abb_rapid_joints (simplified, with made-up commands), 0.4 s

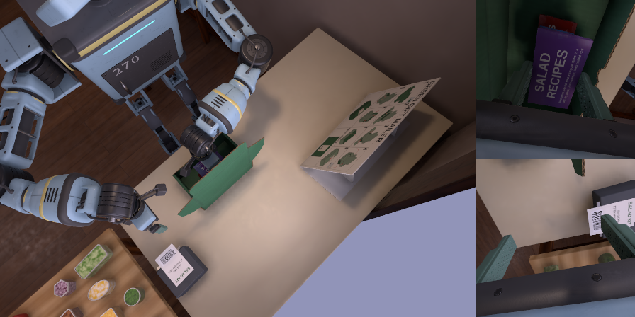R joints 107 46 -85 94 89 -95 -46, 520 -263 241, 0 -1 -100, 100 8 0, 110. L joints 93 7 -89 84 76 -87 -9, 457 -33 112, -1 -2 -100, -100 -7 1, 57. Torso joints 469. Base. Camera 805 -74 1049, -30 13 -95, 62 78 -9
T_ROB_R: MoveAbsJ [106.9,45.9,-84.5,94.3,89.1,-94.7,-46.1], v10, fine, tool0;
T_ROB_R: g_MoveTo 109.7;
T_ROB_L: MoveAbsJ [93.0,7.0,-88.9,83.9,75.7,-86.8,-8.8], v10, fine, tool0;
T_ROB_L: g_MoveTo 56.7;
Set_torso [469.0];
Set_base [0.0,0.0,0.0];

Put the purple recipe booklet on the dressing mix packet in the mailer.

T_ROB_L: MoveAbsJ [89.3,5.5,-90.8,78.6,72.7,-83.1,-11.8], v150, fine, tool0;
T_ROB_L: g_MoveTo 39.5;
Set_base [0.1,-0.1,0.0];
